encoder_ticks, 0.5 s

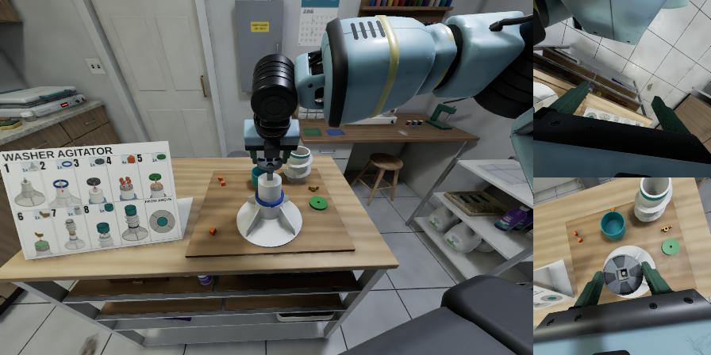R joints 150 29 -115 104 92 -75 -93, 552 -151 250, 47 -13 -88, -27 -96 -1, 67. L joints 37 127 33 130 -31 97 -130, 227 286 364, 0 0 -100, 0 100 0, 110. Torso joints 443. Base. Head -17 37. Camera 176 -26 490, 76 -24 -60, -30 -96 0
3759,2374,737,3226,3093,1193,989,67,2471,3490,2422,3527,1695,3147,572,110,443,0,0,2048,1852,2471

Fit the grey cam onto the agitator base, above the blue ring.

3735,2377,726,3242,3062,1209,1012,57,2471,3490,2422,3527,1695,3147,572,110,443,0,0,2048,1852,2471
